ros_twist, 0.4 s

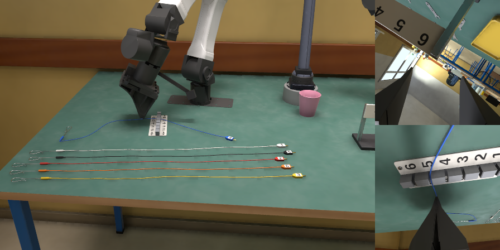R 228 -433 22, 12 -46 -88, 96 28 -1, 0. L 278 342 127, 86 -33 -39, 17 91 -39, 75. Camera 1077 -160 435, -88 -16 -45, -17 98 0

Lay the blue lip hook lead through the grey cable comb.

right_twist: {linear: {x: 0.013, y: -0.076, z: -0.008}, angular: {x: -0.01, y: 0.00, z: -0.01}}
right_gripper: {position: 0.000}
left_twist: {linear: {x: 0.000, y: 0.000, z: 0.000}, angular: {x: 0.00, y: 0.00, z: 0.00}}
left_gripper: {position: 0.075}
